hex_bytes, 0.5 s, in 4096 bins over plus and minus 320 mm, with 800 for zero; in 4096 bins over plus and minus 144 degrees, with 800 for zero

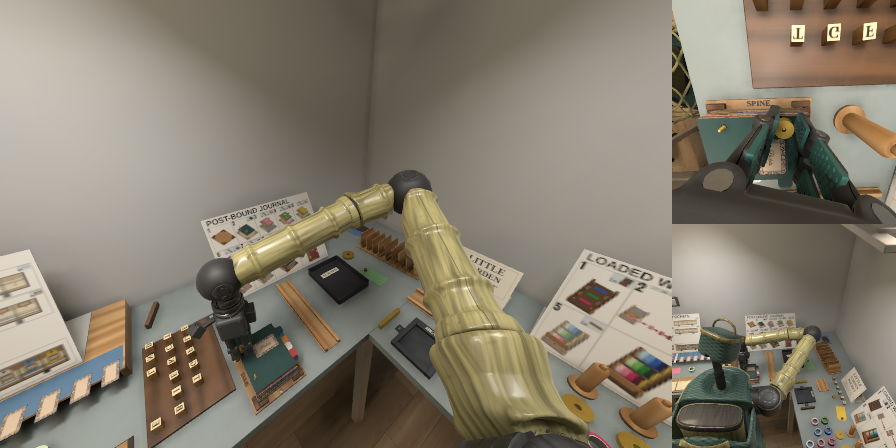R -241 557 342, -2 100 0, -35 -1 94, 21. Base. Head -29 30. Camera 633, 0 50 87, 100 0 0

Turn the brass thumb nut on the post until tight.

8008008007FF7FF930DA6800800800800800
